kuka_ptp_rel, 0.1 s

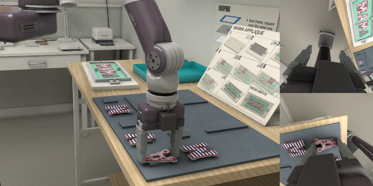R joints 117 79 0 66 0 36 25, -169 -641 29, 0 0 -100, -61 79 0, 72. L joints -27 4 18 112 0 46 27, 346 41 329, 0 0 -100, 0 -100 0, 94. Torso joints 841. Base. Camera -786 -782 386, 91 28 -32, 31 -95 3

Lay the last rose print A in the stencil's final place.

R: PTP_REL {A1 -0.05, A2 -0.90, A3 0.11, A4 0.76, A5 0.01, A6 0.03, A7 0.04}
R: GRIP(70.8)
